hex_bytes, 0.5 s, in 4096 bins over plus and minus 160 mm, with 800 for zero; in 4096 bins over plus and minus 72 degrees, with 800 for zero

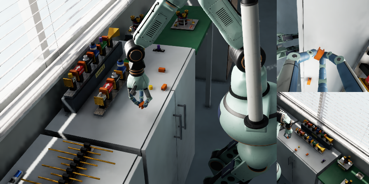R -73 944 1245, 1 100 0, -74 1 67, 9, tips 0 -26 146, 6 2 148, -6 2 147. Base. Camera 1002, -5 58 81, 100 9 0

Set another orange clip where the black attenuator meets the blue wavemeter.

6A8B3345D7FD800AD8EFF800800800800800800800800800800800800
